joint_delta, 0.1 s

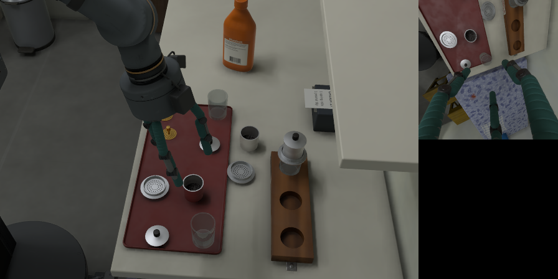R joints 32 -35 16 113 -24 44 64, 583 -99 248, 25 -12 -96, 87 46 17, 84. Torso joints 815. Camera 673 -662 979, -5 64 -76, 100 7 0

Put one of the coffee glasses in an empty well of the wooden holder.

R519509536558544347610500
